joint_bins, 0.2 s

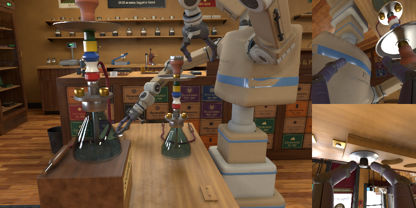R joints 73 18 -110 61 -15 -22 16, 618 -143 40, 67 23 -71, -33 94 0, 24, tips 0 -21 145, 0 20 145. L joints 134 51 -92 117 -69 63 -30, 253 181 433, -29 -49 -82, 86 -51 0, 68, tips 0 42 146, 0 -42 146. Torso joints 437. Base. Camera 444 1052 462, -3 -97 -22, -100 3 -1

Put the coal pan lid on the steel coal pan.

127 127 128 126 128 129 128 35 128 126 129 128 131 129 128 128 128 128 128 128 128 137 128 128 128 128 128 128 128 128 128 128
